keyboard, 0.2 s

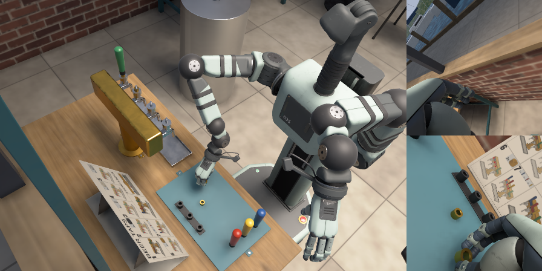R 86 1195 628, 0 100 0, -60 0 -80, 12, tips 12 25 105, 20 51 106, 5 50 105, -8 34 51. L 271 695 245, -1 100 0, 8 0 100, 81, tips 13 10 103, 18 -89 104, 3 -89 105, -11 -90 102. Base. Camera 1237, 5 81 58, 100 -7 0

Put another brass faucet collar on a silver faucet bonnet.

R> a7 r41 w11 q1 x12
